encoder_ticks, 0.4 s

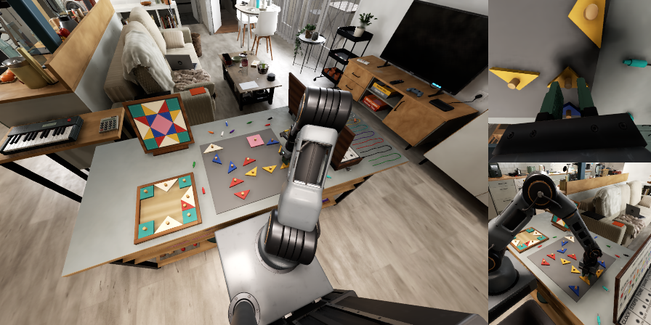R joints 35 38 110 0 32 -45, 414 -247 52, 0 0 -100, 17 -98 0, 26. Torso joints 518. Base. Camera 9 142 736, 55 -20 -81, -34 -94 0
2446,2482,3296,2053,2412,1532,26,518,0,0,2048

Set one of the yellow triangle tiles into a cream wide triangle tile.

2444,2514,3295,2053,2380,1534,26,518,0,0,2048
